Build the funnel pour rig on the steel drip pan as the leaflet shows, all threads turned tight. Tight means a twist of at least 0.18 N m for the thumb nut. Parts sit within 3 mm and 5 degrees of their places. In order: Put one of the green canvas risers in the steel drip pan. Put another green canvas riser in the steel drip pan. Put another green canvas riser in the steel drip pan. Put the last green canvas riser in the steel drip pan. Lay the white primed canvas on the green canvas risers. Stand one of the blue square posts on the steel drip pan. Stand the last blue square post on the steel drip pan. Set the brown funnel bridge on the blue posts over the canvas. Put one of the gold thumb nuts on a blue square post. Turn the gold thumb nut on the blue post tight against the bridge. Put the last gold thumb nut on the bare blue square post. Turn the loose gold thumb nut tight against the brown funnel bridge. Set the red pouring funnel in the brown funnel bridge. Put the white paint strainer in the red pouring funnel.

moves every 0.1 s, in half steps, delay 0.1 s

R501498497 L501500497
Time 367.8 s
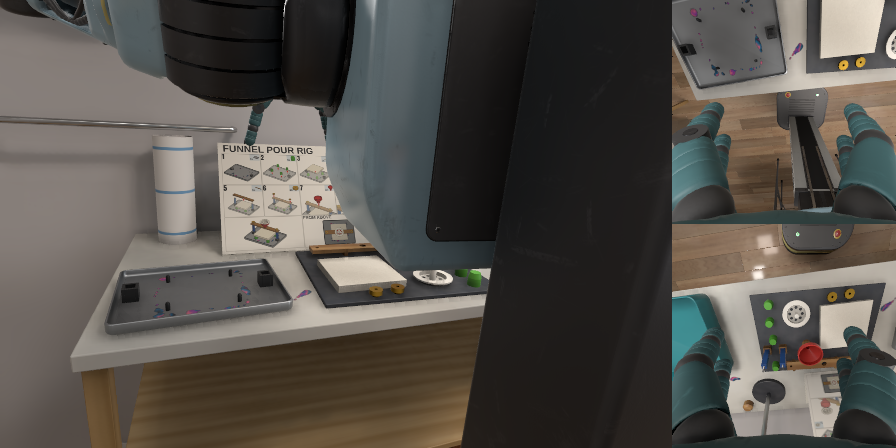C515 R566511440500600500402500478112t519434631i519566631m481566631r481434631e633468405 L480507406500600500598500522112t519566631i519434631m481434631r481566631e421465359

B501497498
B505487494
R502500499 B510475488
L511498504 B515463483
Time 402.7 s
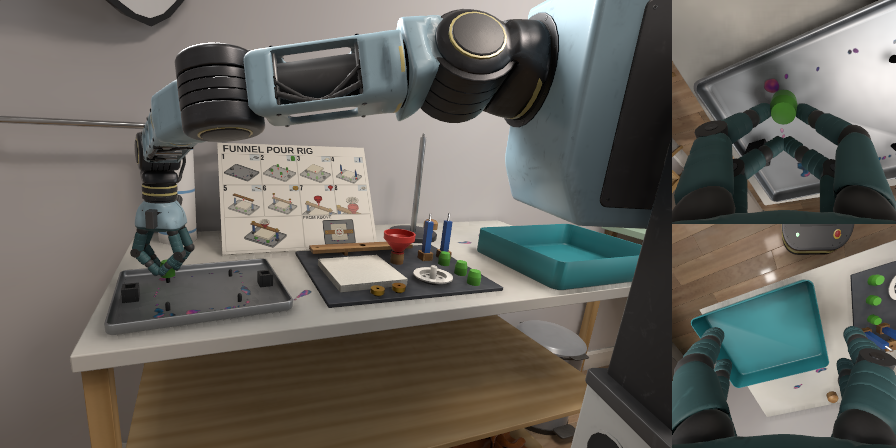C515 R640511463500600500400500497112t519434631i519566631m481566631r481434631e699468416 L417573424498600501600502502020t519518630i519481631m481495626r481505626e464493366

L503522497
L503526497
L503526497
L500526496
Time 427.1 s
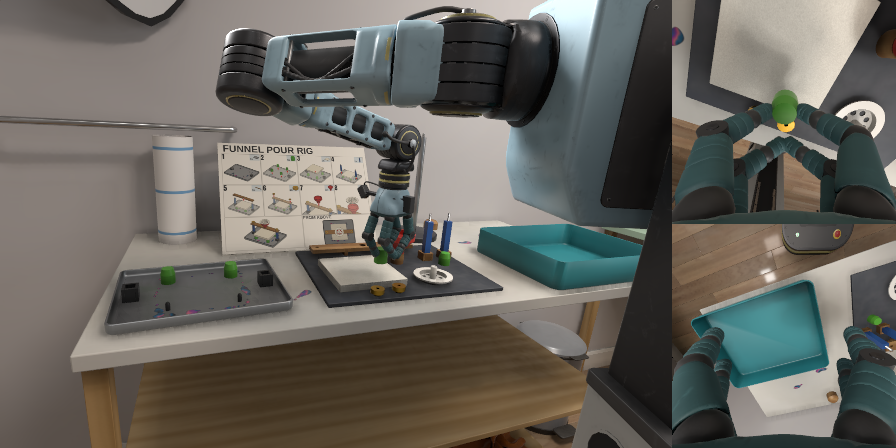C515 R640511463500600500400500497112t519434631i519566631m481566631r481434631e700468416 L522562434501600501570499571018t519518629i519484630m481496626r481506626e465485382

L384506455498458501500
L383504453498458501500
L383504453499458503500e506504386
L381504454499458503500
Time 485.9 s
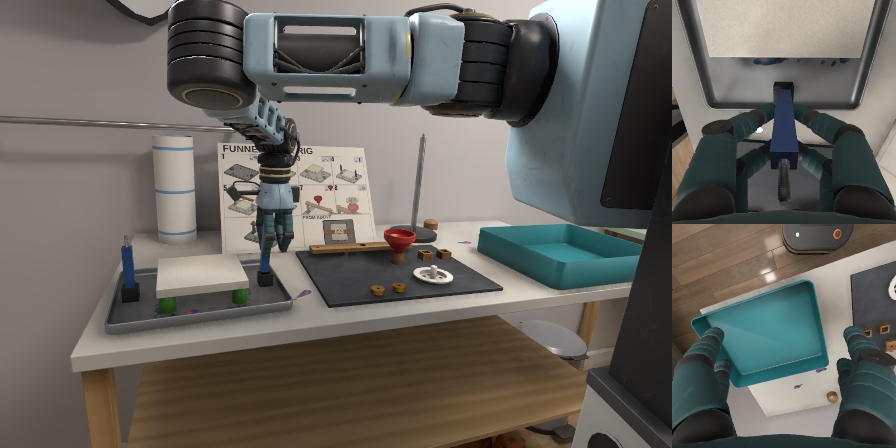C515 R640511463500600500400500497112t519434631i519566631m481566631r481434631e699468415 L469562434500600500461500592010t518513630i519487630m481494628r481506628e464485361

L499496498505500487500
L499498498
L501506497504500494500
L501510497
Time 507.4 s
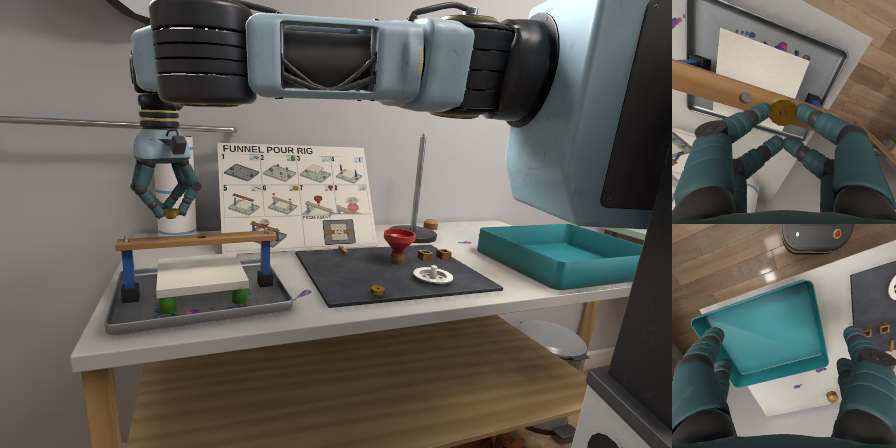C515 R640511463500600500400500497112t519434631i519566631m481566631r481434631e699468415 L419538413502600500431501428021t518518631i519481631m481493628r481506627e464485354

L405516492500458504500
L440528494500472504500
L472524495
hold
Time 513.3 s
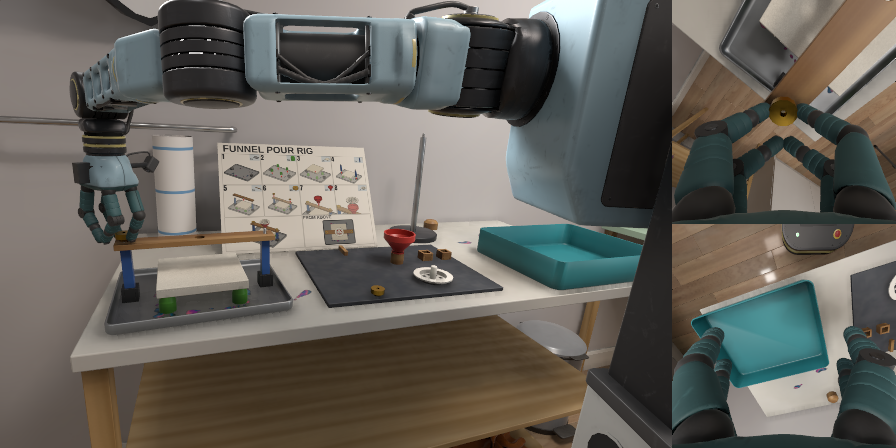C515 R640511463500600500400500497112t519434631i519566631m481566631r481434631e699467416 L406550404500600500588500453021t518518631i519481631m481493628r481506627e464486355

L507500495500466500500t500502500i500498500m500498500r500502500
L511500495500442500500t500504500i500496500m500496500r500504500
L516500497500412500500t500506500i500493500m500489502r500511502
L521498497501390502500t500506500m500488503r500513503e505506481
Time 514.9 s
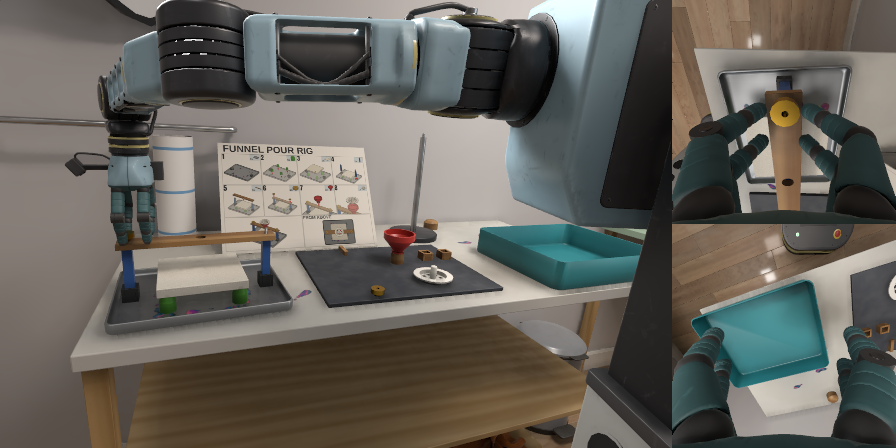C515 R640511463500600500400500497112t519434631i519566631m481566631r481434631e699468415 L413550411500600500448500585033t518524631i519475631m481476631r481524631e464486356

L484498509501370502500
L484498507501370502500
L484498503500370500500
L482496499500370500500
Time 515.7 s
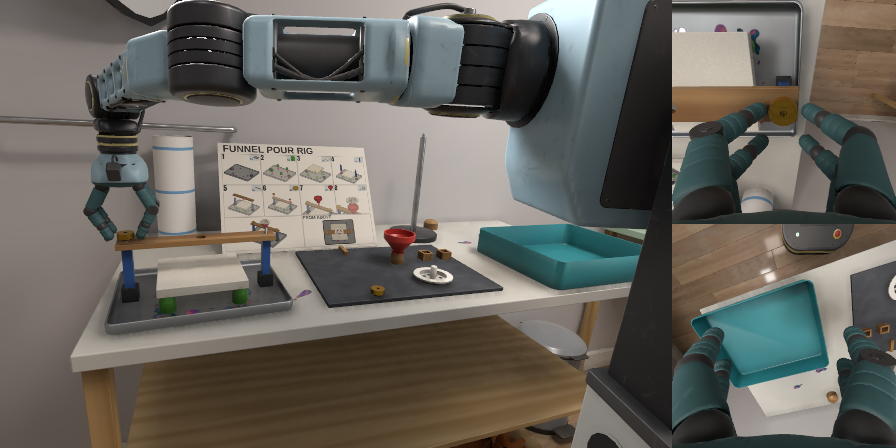C515 R640511463500600500400500497112t519434631i519566631m481566631r481434631e699468415 L406550412500600500417500445033t518524631i519475631m481476631r481524631e463484362

L489498481500370500500e501504502
L493498479500374500500e500504496
L498498481500390500500e501504493
L502496484500412500500e500504491
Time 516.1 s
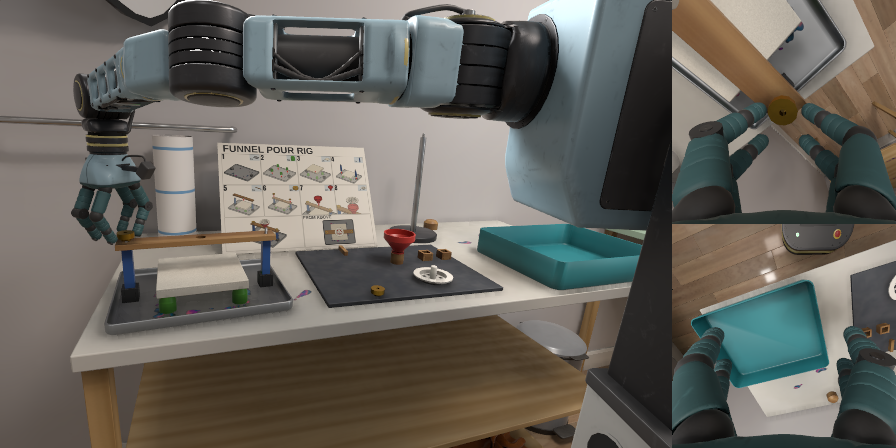C515 R640511463500600500400500497112t519434631i519566631m481566631r481434631e699468415 L404550409500600500481500402033t518524631i519475631m481476631r481524631e463485361

L502498490500446500500
L502498495
hold
hold
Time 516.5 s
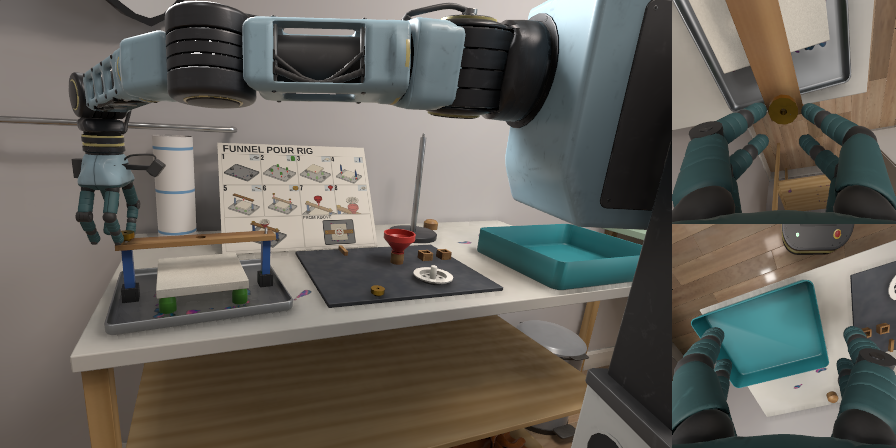C515 R640511463500600500400500497112t519434631i519566631m481566631r481434631e699468415 L404550408500600500512500401033t518524631i519475631m481476631r481524631e464485360

hold
L504498498500506500500t500495500i500506500m500505500r500496500
L502498499500512500500
L503498501500516500500t500495500r500496500
L503498501500516500500t500499500i500501500m500505500r500496500
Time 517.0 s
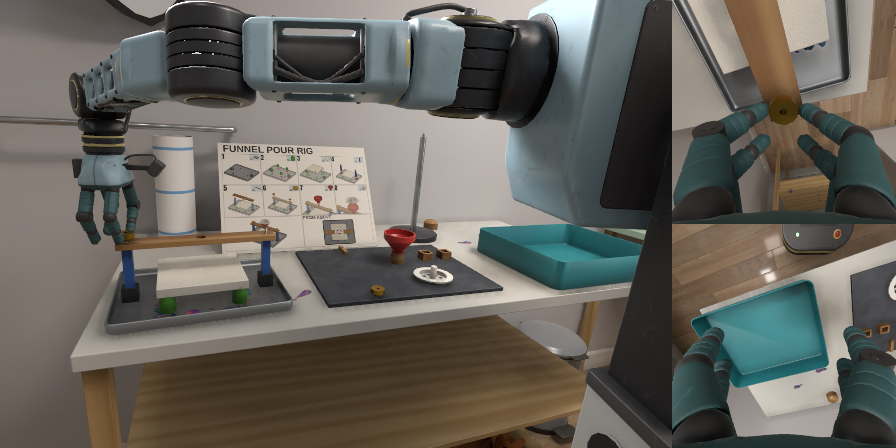C515 R640511463500600500400500497112t519434631i519566631m481566631r481434631e699468415 L404550408500600500508500400025t518521631i519479632m481479631r481521631e464485361

L503498501500516500500m500505500r500496500
L503498501501520502500r500496500
L502498504501536502500t500497499i500505498m500502499r500498499
L503498507500560500500t500494498i500510497m500505498r500494498
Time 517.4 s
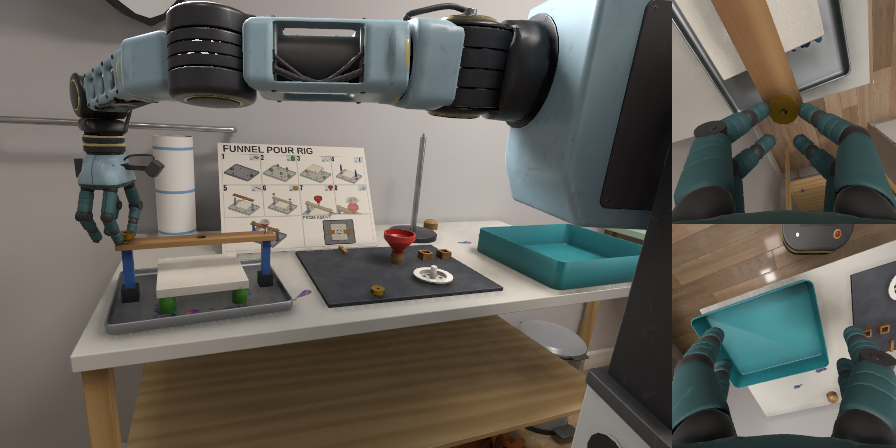C515 R640511463500600500400500497112t519434631i519566631m481566631r481434631e699468415 L404550408500600500496500400026t518521631i519479632m481484631r481517631e464485361

L506496513500590500500t500495499i500508498m500503499r500497499
L511496515500616500500m500503499r500497499
L515496515500630500500t500495499i500508498m500503499r500498499
L519498513500636500500t500494498i500510497m500504499r500497499
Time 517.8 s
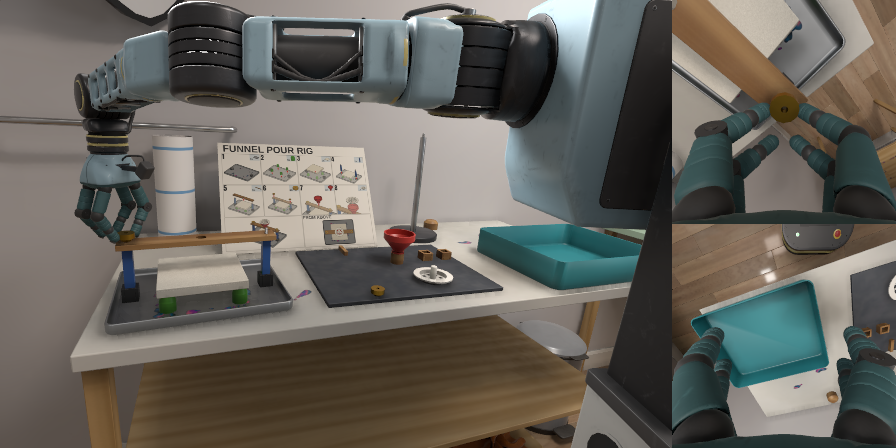C515 R640511463500600500400500497112t519434631i519566631m481566631r481434631e699468415 L405550411500600500443500418023t518519631i519480631m481487629r481514629e463484362

L522498510500638500500i500511496m500504498r500496498
Re499500503 L522498506500638500500t500493497i500513495m500504498r500495498e501506487
L524496500500638500500t500492497i500514495m500504498r500495498
L524496496502638499500
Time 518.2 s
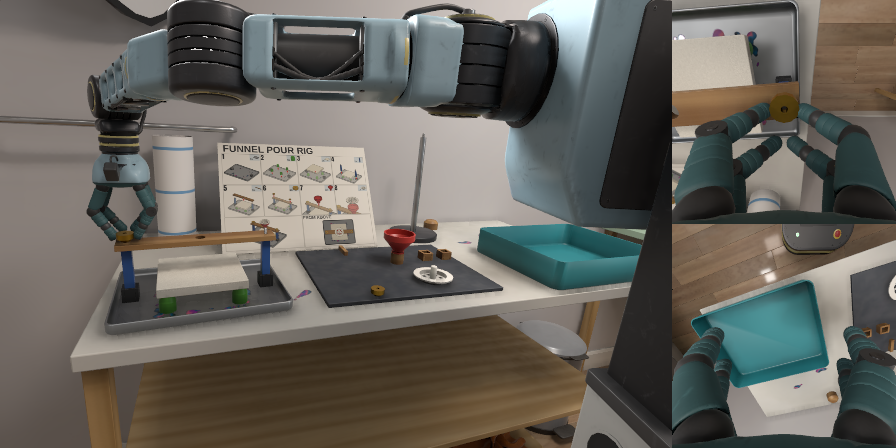C515 R640511463500600500400500497112t519434631i519566631m481566631r481434631e699468415 L408550413500600500401500489021t519519631i519481631m481492628r481509628e464485360

L523496492500638500500
L520496487500638500500r500499500
L519496483500638500500e505506476
L515498480500638500500
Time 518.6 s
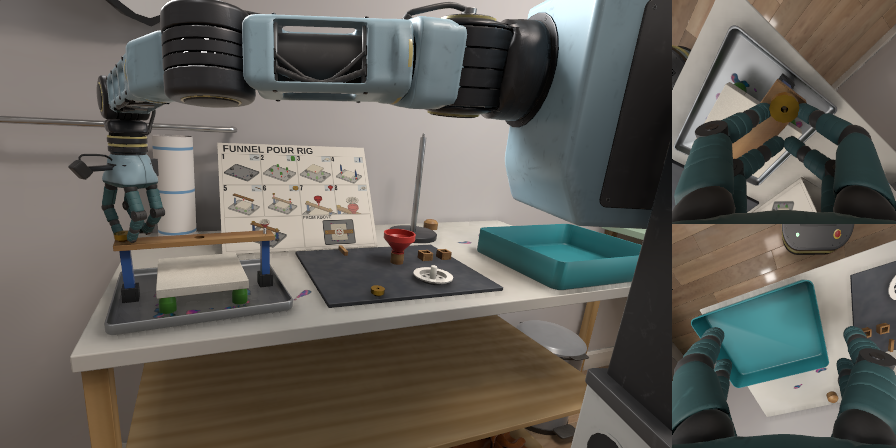C515 R640511463500600500400500497112t519434631i519566631m481566631r481434631e699468415 L412550412500600500426500568021t519518630i519481631m481493627r481508627e464485356

L512498477500638500500
L507496477500638500500
L502496475500638500500e502504486
L497496477500638500500e503506488
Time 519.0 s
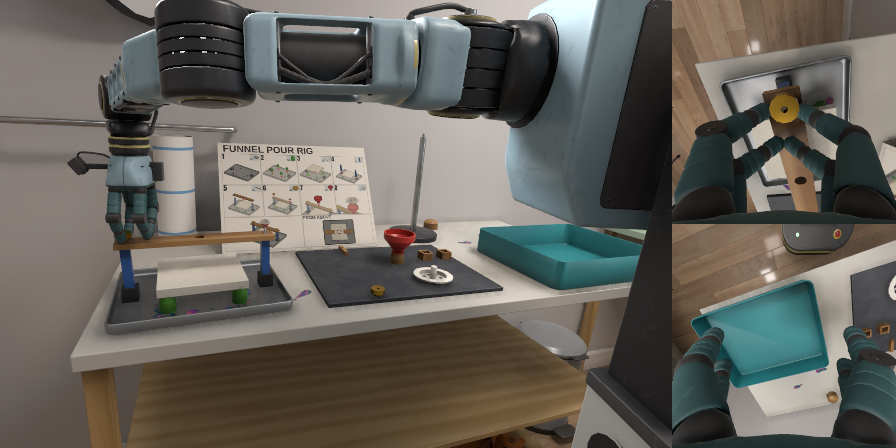C515 R640511463500600500400500497112t519434631i519566631m481566631r481434631e699468416 L413550408500600500502500600021t519518630i519481631m481493627r481508627e465486351

L493498479500638500500e501502493
L489498481500638500500e501498497
L486498484500638500500e498498505
L484496488500638500500e498502510
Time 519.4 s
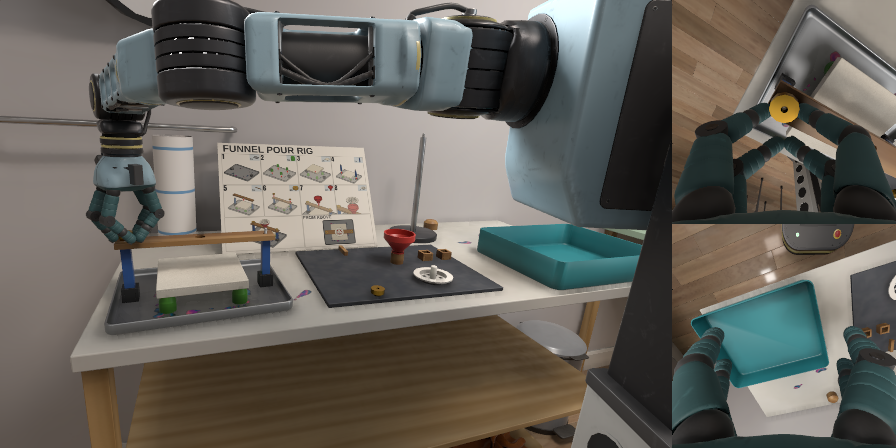C515 R640511463500600500400500497112t519434631i519566631m481566631r481434631e699468416 L412550405500600500577500564021t519518630i519481631m481493627r481508627e465486351

L482496493500638500500e498504514
L481498497500634500500
L485498500500616500500
L487496501501592502500
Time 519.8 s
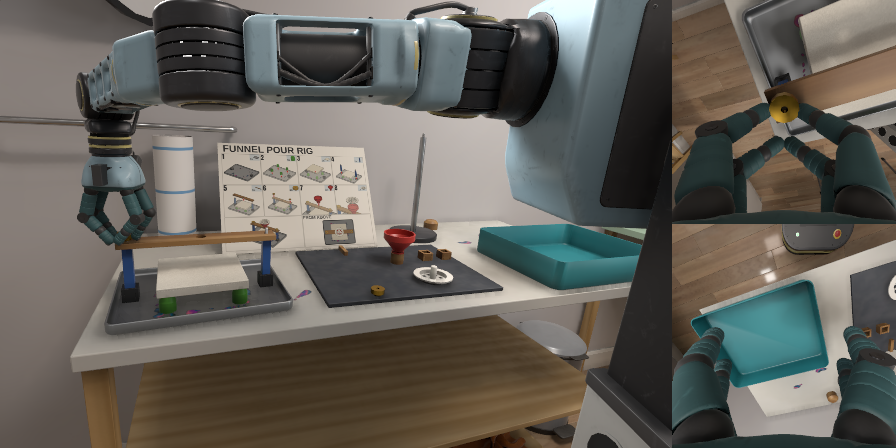C515 R640511463500600500400500497112t519434631i519566631m481566631r481434631e699468416 L408550404500600500599500486021t519518630i519481631m481493627r481508627e465486353

L494496501501556502500
L497496499500528500500
L501496497500508500500t500495499i500509497m500497501r500503501
Lt500497499i500506498m500494502r500506502
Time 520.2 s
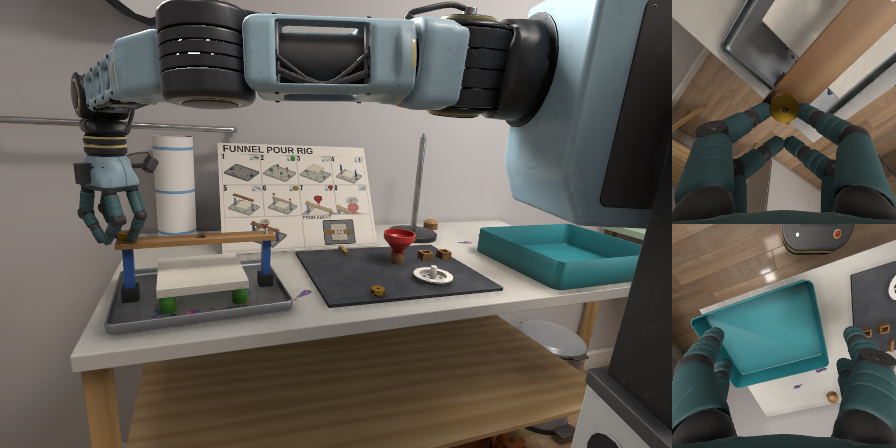C515 R640511463500600500400500497112t519434631i519566631m481566631r481434631e699468415 L406550404500600500589500454021t519519630i519481631m481493627r481508627e464485355

hold
Lt500497499
hold
L504498498500498500500t500498500i500503499m500500501r500501500
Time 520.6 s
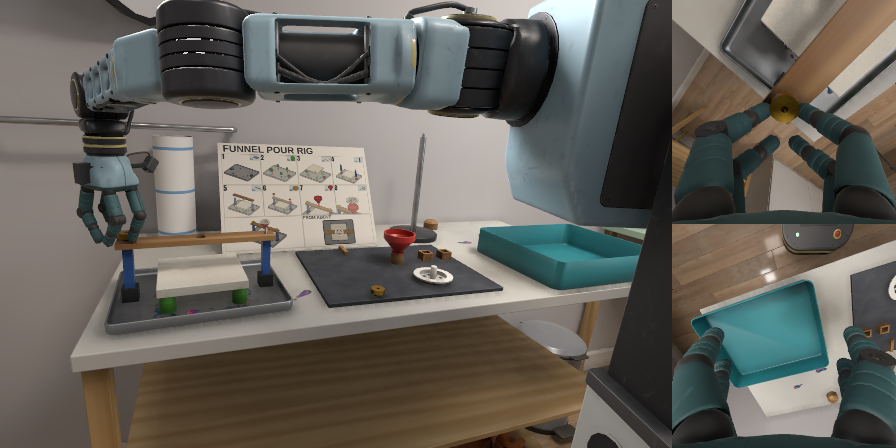C515 R640511463500600500400500497112t519434631i519566631m481566631r481434631e699468415 L406550404500600500589500455022t519519631i519481631m481488629r481513629e464485354

L504498498500492500500t500499500i500499500m500501500r500499500
L505498498500476500500t500502500i500498500m500499500r500501500
L509496496500454500500t500504500i500496500m500496500r500503500
L515496495502426499500t500505500i500496500r500504500
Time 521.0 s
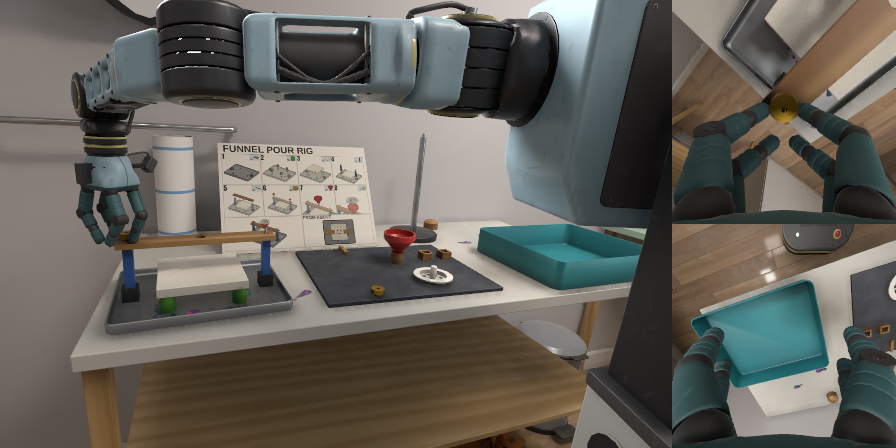C515 R640511463500600500400500497112t519434631i519566631m481566631r481434631e699468416 L407550404500600499594500467027t519521631i519478631m481487629r481514629e464485354

L520498496500396500500t500503500i500497500m500495500r500505500e505504482
L522498499500376500500t500501500i500499500m500494501r500506501e504508485
L523498503500366500500m500494501r500506501
L521498508500364500500m500494501r500505501
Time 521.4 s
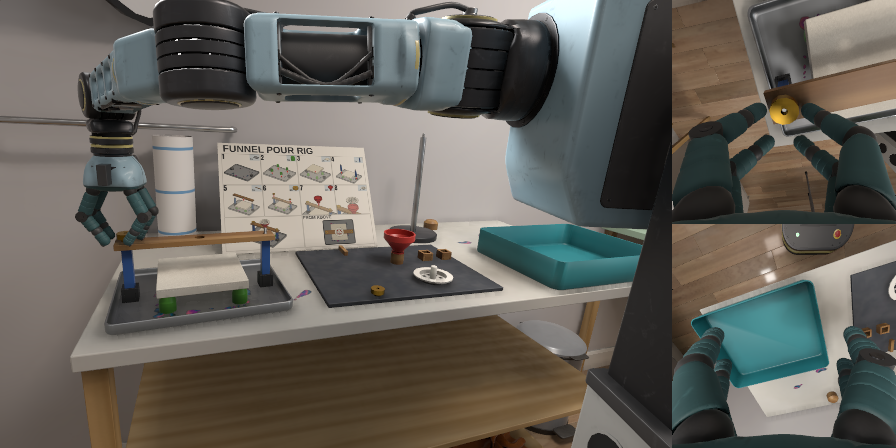C515 R640511463500600500400500497112t519434631i519566631m481566631r481434631e699468416 L410550404500600500594500535032t519524631i519476631m481481630r481520630e465486351

L518498512500362500500r500504501
L515498515500362500500m500497501e500504504
L512498517500362500500r500502501
L508498518500364500500
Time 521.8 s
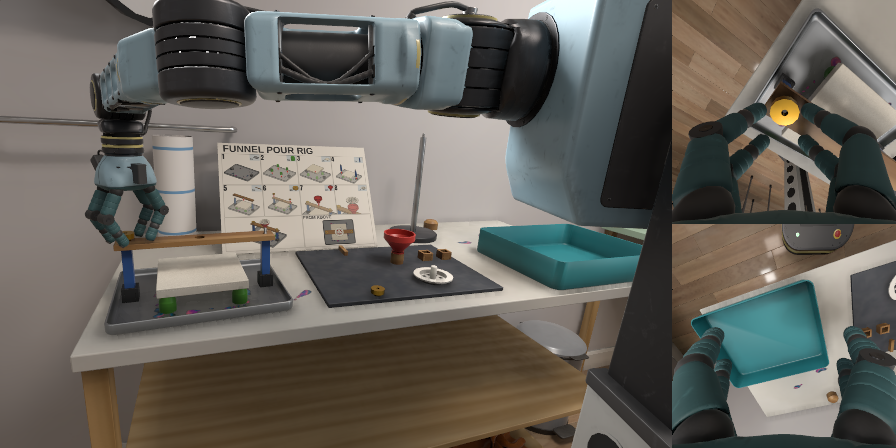C515 R640511463500600500400500497112t519434631i519566631m481566631r481434631e699468416 L413550407500600500535500594032t519524631i519476631m481476631r481524631e465486351

L504498520500364500500m500499500
L500498520501364502500
L495498519500362500500
L489498516500362500500e497502528
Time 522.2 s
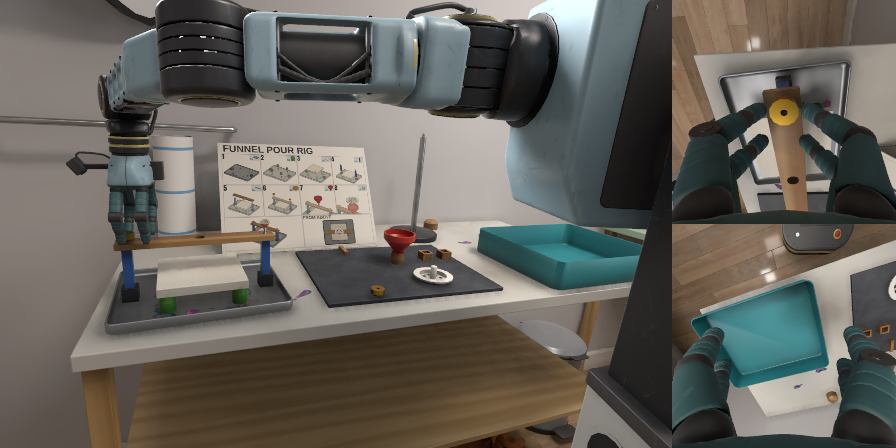C515 R640511463500600500400500497112t519434631i519566631m481566631r481434631e699468416 L413550410500600500453500588032t519524631i519476631m481476631r481524631e464485354

L487498515500364500500e494504531
L484498509500364500500
L483498505500364500500
L480498500500362500500
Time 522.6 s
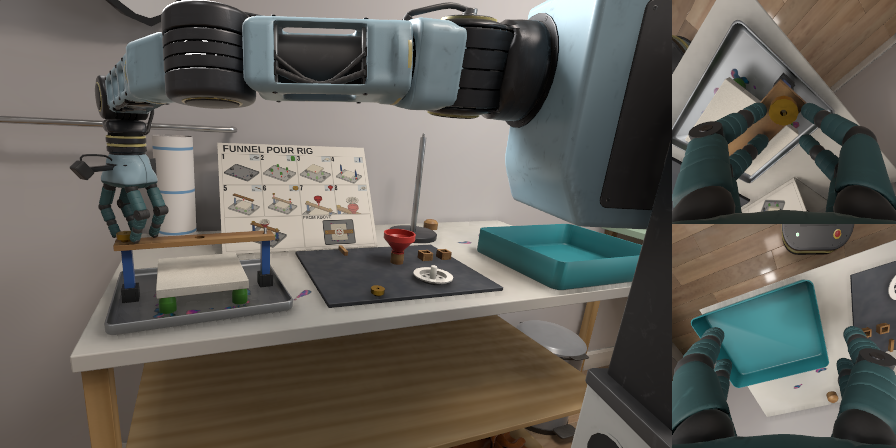C515 R640511463500600500400500497112t519434631i519566631m481566631r481434631e699468416 L410550413501600500403501524032t519524631i519476631m481475631r481524631e464485359

L479496498498362501500
L482496493498362501500
L484498488499364503500
L486498482501364502500
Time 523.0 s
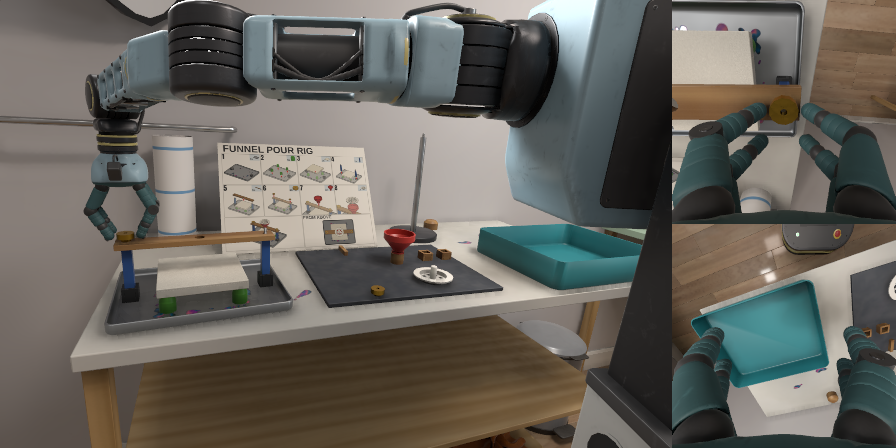C515 R640511463500600500400500497112t519434631i519566631m481566631r481434631e699468416 L406550412500600500418500442032t519524631i519476631m481475631r481524631e463484362

L489498481501364502500
Re499500503 L493498479500364500500e500506496
L497498477500364500500e501508488
L500498480500374500500
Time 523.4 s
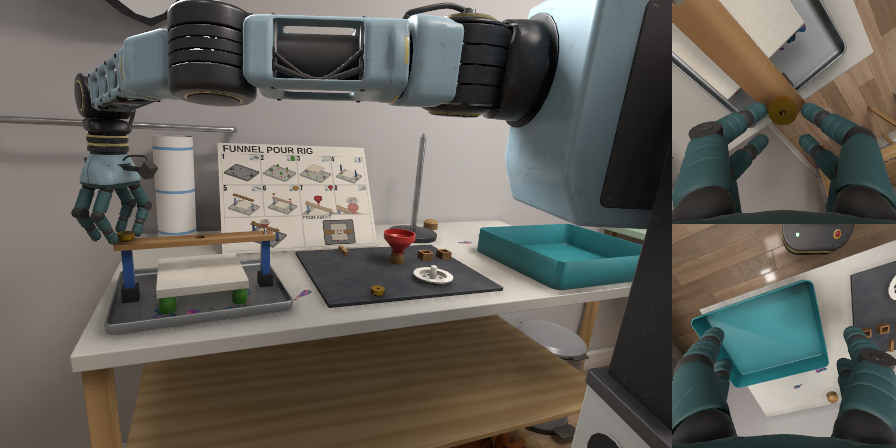C515 R640511463500600500400500497112t519434631i519566631m481566631r481434631e699468416 L404550409500600500488500401032t519524631i519475631m481475631r481524631e463485361

L503498481500394500500
L505498487500426500500
L505498491500460500500
hold
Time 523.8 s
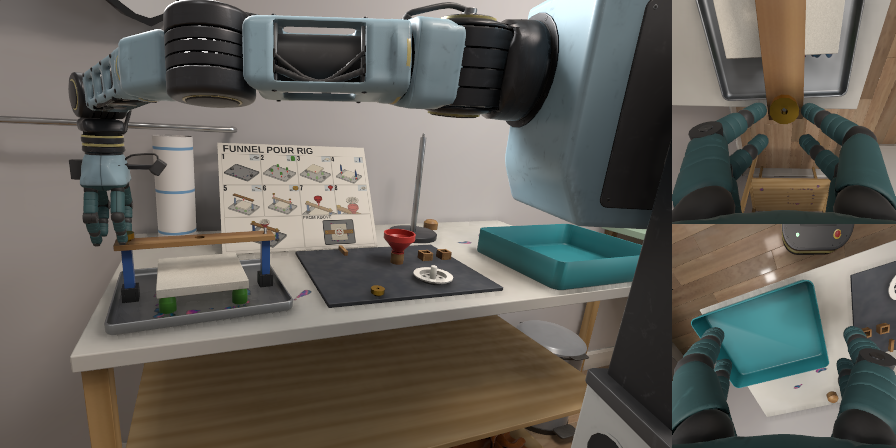C515 R640511463500600500400500497112t519434631i519566631m481566631r481434631e699468416 L404550406500600500539500408032t519524631i519476631m481475631r481524631e464485359

hold
hold
L502498499500506500500t500495500i500505500m500505500r500495500
L502498499500512500500
L500498500501516502500t500495500i500505500r500495500
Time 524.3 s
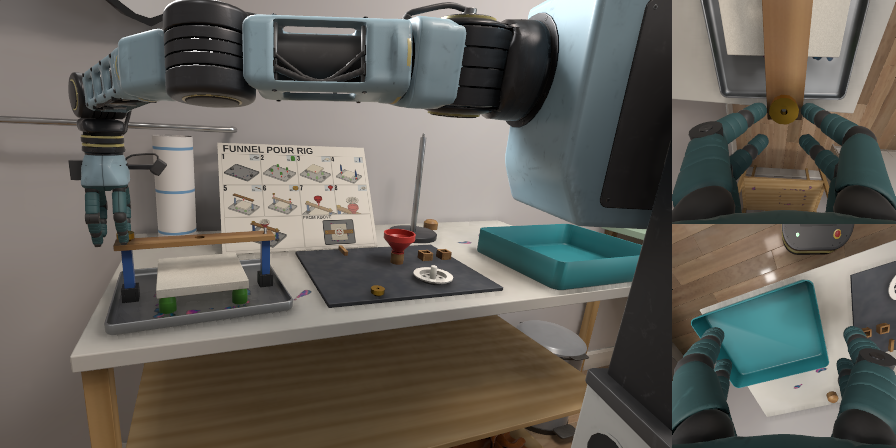C515 R640511463500600500400500497112t519434631i519566631m481566631r481434631e699468416 L404550407500600499538499407026t519521631i519478631m481478631r481521631e464485359

L500496500501516502500t500495500i500505500m500505500r500495500
L501496502500516500500t500501500i500501500m500505500r500495500
L501498502502520499500t500499500i500502499m500502500r500498500
L502498504502536499500t500496499i500507498m500504499r500496499
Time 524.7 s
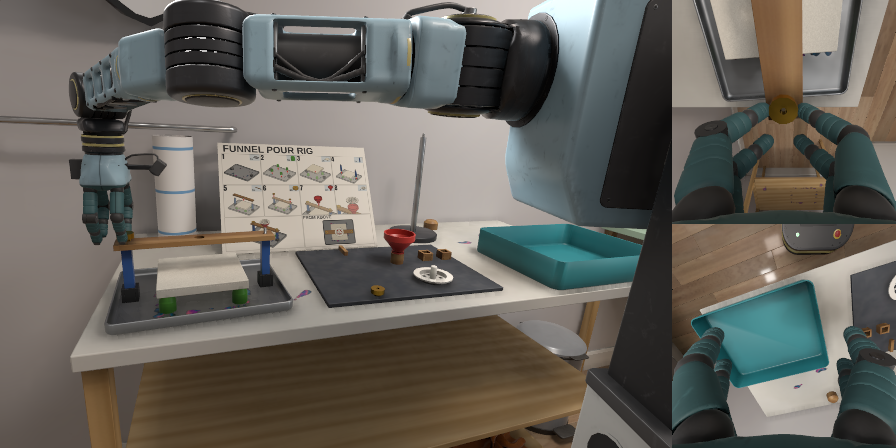C515 R640511463500600500400500497112t519434631i519566631m481566631r481434631e699468416 L404550407500600500529500404025t519520631i519479632m481483631r481517631e464485360

L501498506500558500500t500491497i500512496m500507497r500492496
L503498512500588500500t500490496i500514495m500511495r500489495
L505498517500614500500t500491497i500514495m500508496
L508496518501628502500t500491497i500515495m500506498r500494498
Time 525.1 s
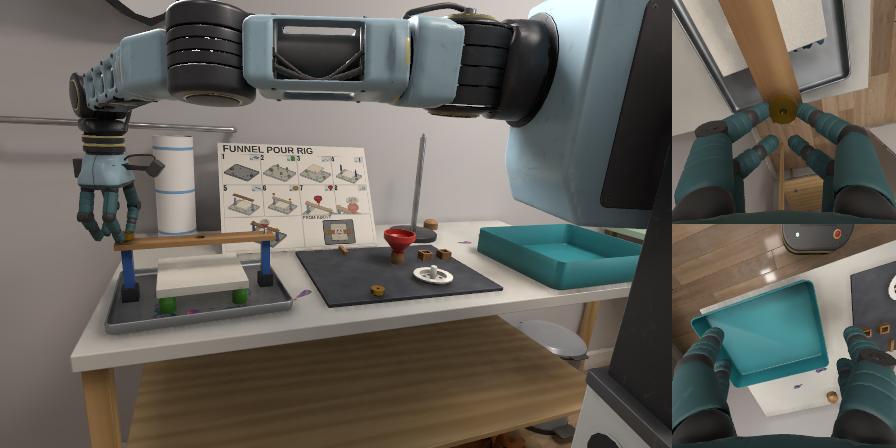C515 R640511463500600500400500497112t519434631i519566631m481566631r481434631e699468416 L404550409500600500489500401021t519518631i519481631m481491628r481509628e463484362

L512496517501634502500
L517496514500634500500m500502500e501504502
L520498511500634500500e502504499
L523498507500634500500e501504493
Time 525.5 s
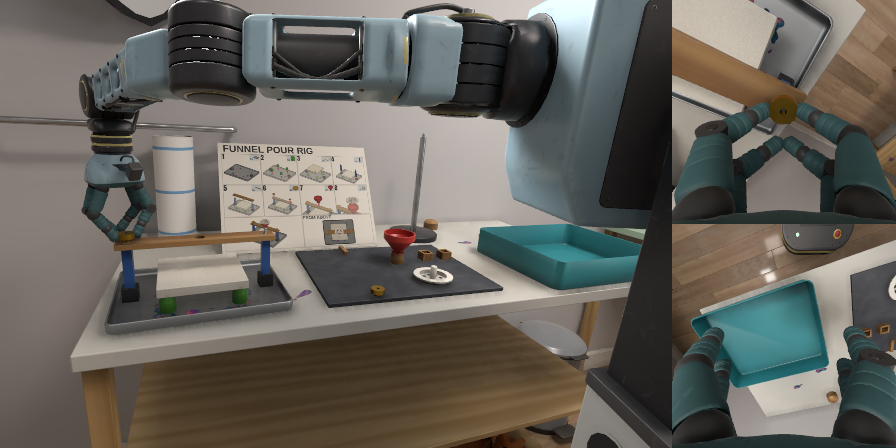C515 R640511463500600500400500497112t519434631i519566631m481566631r481434631e699468416 L406550412500600500420500440021t519518631i519481631m481493627r481506627e463485362

L523496503500634500500e501502488
L523496498500636500500e502502484
L524496494500636500500e504504479
L522498490500634500500e505504476
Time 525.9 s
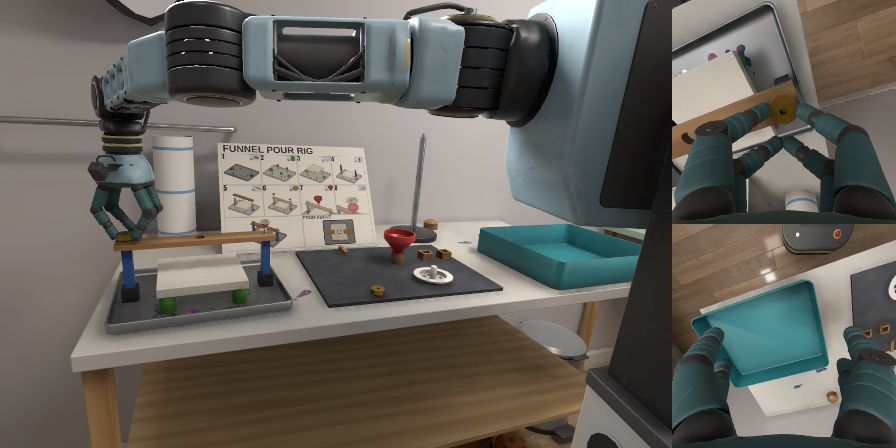C515 R640511463500600500400500497112t519434631i519566631m481566631r481434631e700468416 L410550413500600500402500519021t519518631i519481631m481493627r481506627e464485359

L520498487500634500500e505504476
L516496482500634500500e505504476
L513496479500634500500
L509496476500634500500
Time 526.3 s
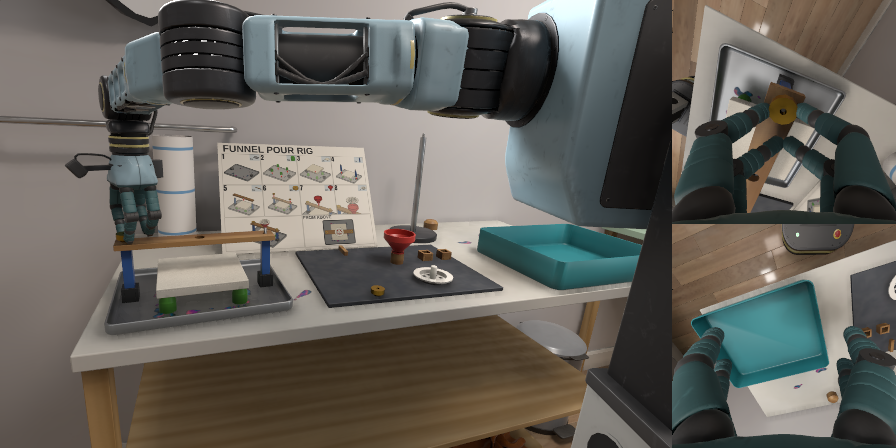C515 R640511463500600500400500497112t519434631i519566631m481566631r481434631e699468416 L413550411500600500448500585021t519518631i519481631m481493627r481506627e464486354

L507496477500636500500
L501496478500636500500e504504485
L497498477500636500500
L493498479500634500500
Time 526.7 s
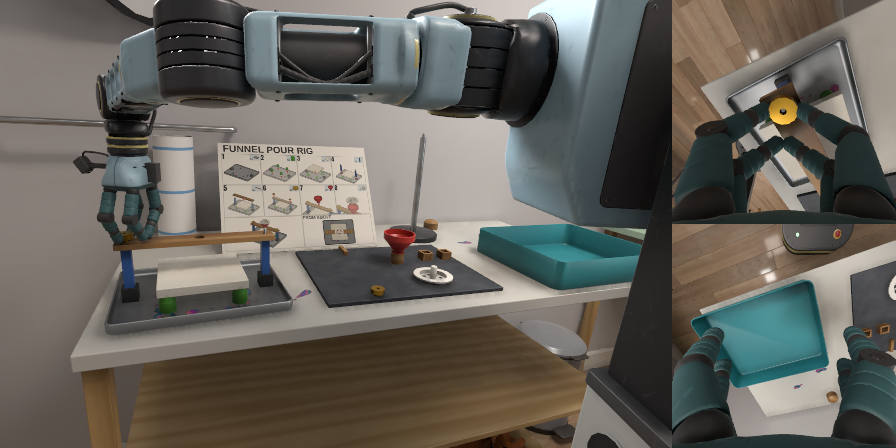C515 R640511463500600500400500497112t519434631i519566631m481566631r481434631e699468416 L413550407500600500528500596021t519518631i519481631m481493627r481506627e465486351

L489498481500634500500
L485496485500634500500e500500504
L482496488500636500500e497504512
L482496493500636500500e498506514
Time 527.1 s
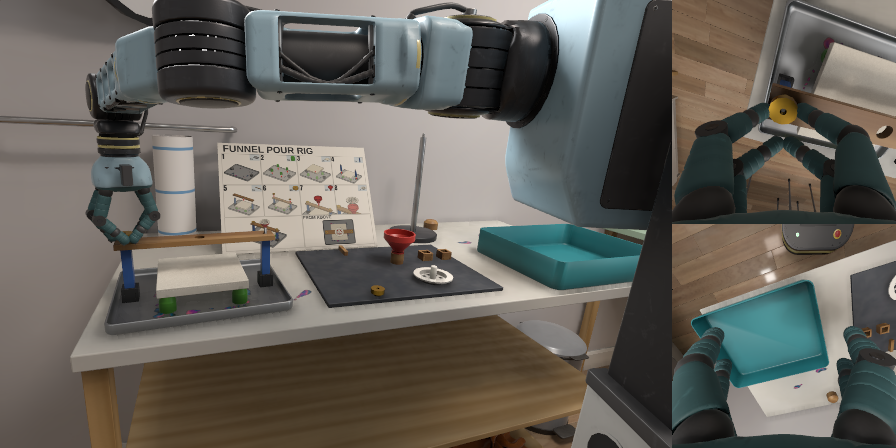C515 R640511463500600500400500497112t519434631i519566631m481566631r481434631e699468416 L411550404500600500590500544021t519518631i519481631m481493627r481506627e465486351

L481498497500632500500
L485496500501614502500
L489496500501590502500
L494496501500554500500
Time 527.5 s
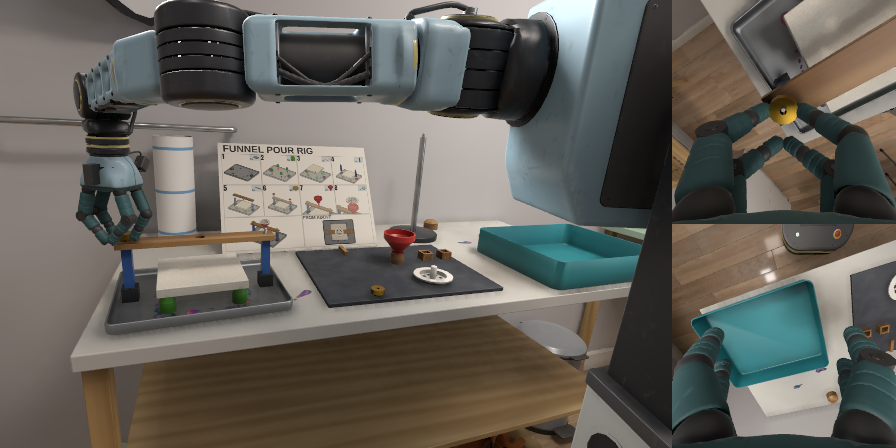C515 R640511463500600500400500497112t519434631i519566631m481566631r481434631e699468416 L407550404500600500595500470021t519518631i519481631m481493627r481506627e465486354

L497496499500526500500
hold
hold
L504498498
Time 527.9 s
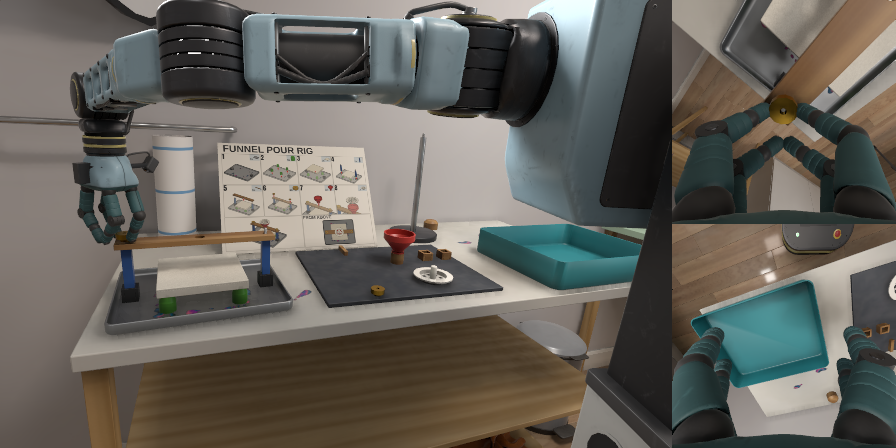C515 R640511463500600500400500497112t519434631i519566631m481566631r481434631e699468416 L406550404500600500589500454021t519518631i519481631m481493627r481506627e464485355

Lt500493498i501512496
L504496498502494499500t500498500i500504499m500501500r500499500
L505496498500486500500t500501500i500499500m500499500r500501500
L507496497500466500500t500503500i500497500m500497500r500503500
L511498495500442500500t500505499i500495499m500495500r500505500
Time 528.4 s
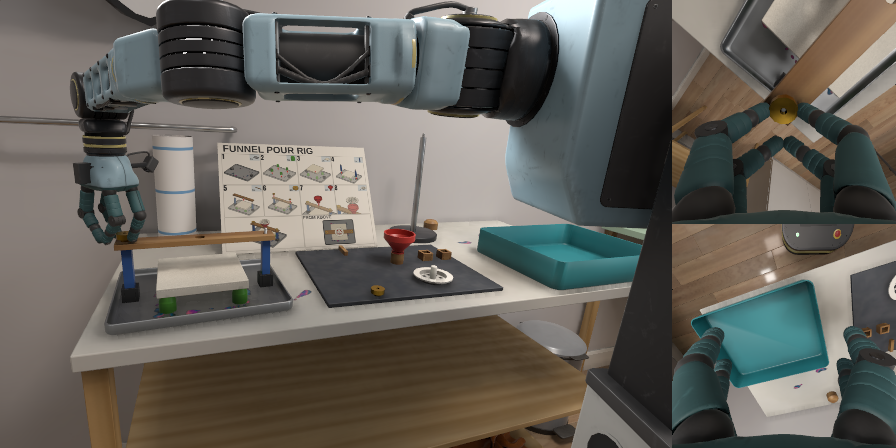C515 R640511463500600500400500497112t519434631i519566631m481566631r481434631e699468416 L407550404500600500592500462025t519520631i519479631m481492628r481508627e464485354

L517498495500412500500t500507500i500494500m500488502r500512502e504504485
L521498497500388500500t500504500i500497500m500488503r500513503e505504482
L522498499500372500500t500501500m500489503r500512503e504506485
L521498504500366500500i500501500e502502490
